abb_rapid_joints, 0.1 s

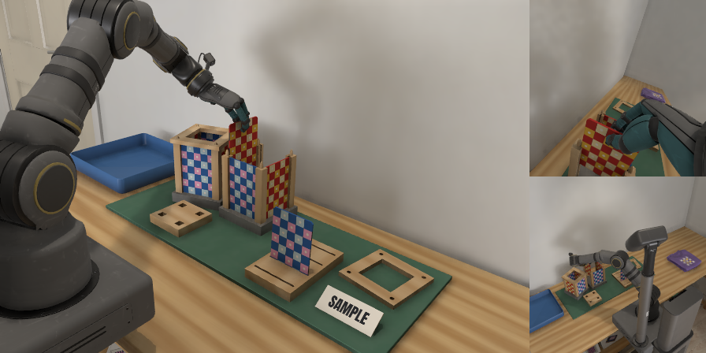R joints -18 42 15 73 119 -81 -28, 588 103 224, 47 -12 -87, -8 -99 10, 0, tips 14 33 104, 18 44 105, 4 45 106. Torso joints 574. Base. Camera -167 -582 559, 71 58 -41, 64 -77 3
MoveAbsJ [-18.2,42.2,14.9,73.1,119.1,-81.2,-27.9], vmax, fine, tool0;
g_MoveTo 0.0;
Set_thumb [13.6,33.3,104.3];
Set_index [18.0,44.4,105.5];
Set_middle [3.7,45.2,105.5];
Set_torso [574.4];
Set_base [0.0,0.0,0.0];

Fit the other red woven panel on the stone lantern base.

MoveAbsJ [-18.5,44.6,14.2,75.7,117.6,-77.9,-24.0], vmax, fine, tool0;
Set_thumb [14.8,41.7,101.4];
Set_index [17.0,38.2,103.6];
Set_middle [3.9,42.3,104.1];
Set_base [0.2,0.2,0.0];
